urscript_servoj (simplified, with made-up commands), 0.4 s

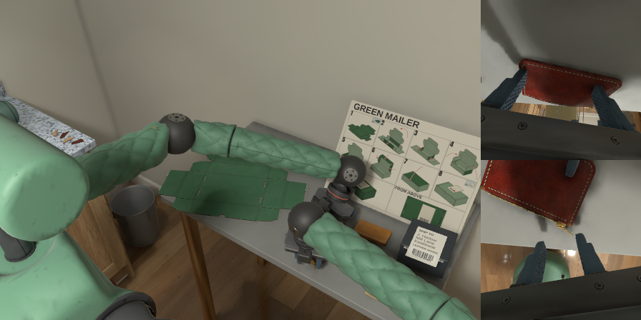R joints 70 53 -87 129 62 -82 60, 613 -169 43, 20 6 -98, 29 -96 0, 42. L joints 80 8 -96 74 106 -101 49, 732 -127 22, -50 16 -85, -31 -95 0, 92. Torso joints 690. Base. Camera -45 -540 1007, 58 52 -63, 62 -78 -7
right: servoj([1.2302, 0.9265, -1.5130, 2.2486, 1.0864, -1.4243, 1.0418])
right: rq_move(158)
left: servoj([1.3922, 0.1372, -1.6810, 1.2832, 1.8498, -1.7565, 0.8522])
left: rq_move(42)
set_torso([0.690])
set_base([0.000, 0.000, 0.0000])

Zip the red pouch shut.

right: servoj([1.2165, 0.9261, -1.5172, 2.2429, 1.0706, -1.4139, 1.0424])
left: servoj([1.3863, 0.1351, -1.6862, 1.2800, 1.8435, -1.7521, 0.8526])
set_base([0.000, 0.000, -0.0002])
